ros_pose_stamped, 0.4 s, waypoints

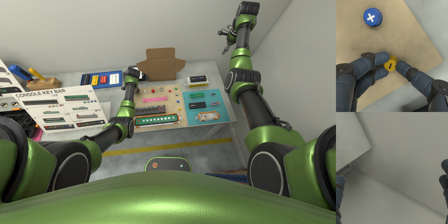R 859 -357 307, 70 -12 -71, 70 -12 71, 126, tips 0 -75 146, 12 74 147, -12 74 147. L 656 272 17, -4 -4 -100, 60 80 -6, 8, tips 0 13 145, 12 -12 146, -12 -11 146. Camera 98 1 835, 43 1 -90, 2 -100 0
right_pose: {position: {x: 0.8587, y: -0.3568, z: 0.3073}, orientation: {x: 0.707, y: 0.594, z: 0.247, w: 0.293}}
right_gripper: {position: 0.1261}
right_thumb: {thumb_x: 0.0000, thumb_y: -0.0749, thumb_z: 0.1456}
right_index: {index_x: 0.0115, index_y: 0.0737, index_z: 0.1467}
right_middle: {middle_x: -0.0115, middle_y: 0.0737, middle_z: 0.1467}
left_pose: {position: {x: 0.6560, y: 0.2720, z: 0.0171}, orientation: {x: -0.318, y: -0.948, z: 0.027, w: 0.012}}
left_gripper: {position: 0.0076}
left_thumb: {thumb_x: 0.0000, thumb_y: 0.0131, thumb_z: 0.1446}
left_index: {index_x: 0.0115, index_y: -0.0118, index_z: 0.1461}
left_middle: {middle_x: -0.0115, middle_y: -0.0114, middle_z: 0.1460}

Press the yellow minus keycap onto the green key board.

right_pose: {position: {x: 0.8586, y: -0.3567, z: 0.3074}, orientation: {x: 0.707, y: 0.594, z: 0.247, w: 0.293}}
right_thumb: {thumb_x: 0.0000, thumb_y: -0.0748, thumb_z: 0.1456}
right_index: {index_x: 0.0115, index_y: 0.0736, index_z: 0.1468}
right_middle: {middle_x: -0.0115, middle_y: 0.0736, middle_z: 0.1468}
left_pose: {position: {x: 0.6532, y: 0.2717, z: 0.0413}, orientation: {x: -0.322, y: -0.946, z: 0.027, w: 0.012}}
left_gripper: {position: 0.0000}
left_thumb: {thumb_x: 0.0000, thumb_y: 0.0027, thumb_z: 0.1406}
left_index: {index_x: 0.0115, index_y: -0.0041, index_z: 0.1433}
left_middle: {middle_x: -0.0115, middle_y: -0.0032, middle_z: 0.1429}
